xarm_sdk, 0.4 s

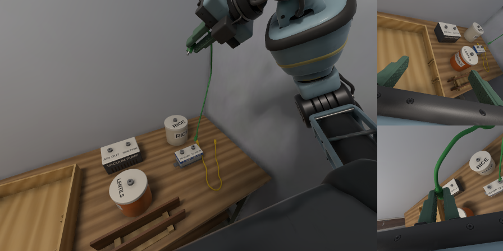R 465 -183 563, 72 37 -59, -4 -82 -57, 13. L 270 433 307, 73 -46 -51, -36 -89 30, 110. Base. Head -20 39. Camera 89 -30 635, 73 -27 -63, -34 -94 0
right.set_servo_cartesian([464.5, -182.6, 562.7, -135.8, -35.0, -31.9])
right.set_gripper_position(104)
left.set_servo_cartesian([270.0, 432.9, 307.5, 149.5, -54.0, 3.6])
left.set_gripper_position(850)
base.move(0.0, 0.0, 0.0)
head.move(-20.1, 38.9)

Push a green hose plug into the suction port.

right.set_servo_cartesian([464.3, -182.4, 565.0, -135.7, -35.5, -32.1])
right.set_gripper_position(0)
left.set_servo_cartesian([270.1, 433.0, 307.7, 149.4, -54.0, 3.6])
base.move(-0.1, -0.3, 0.0)
